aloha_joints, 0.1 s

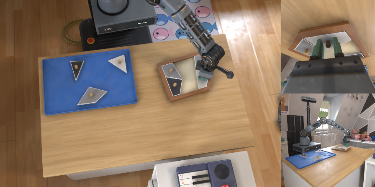R joints -36 52 69 -1 60 -27, 529 326 39, 0 -1 -100, 89 -46 0, 29. Torso joints 397. Camera 1092 -88 1420, -36 8 -93, 20 98 1
[-0.623, 0.912, 1.197, -0.017, 1.043, -0.463, 0.31, 0.397]

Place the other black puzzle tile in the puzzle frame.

[-0.614, 0.862, 1.234, -0.017, 1.055, -0.473, 0.31, 0.397]
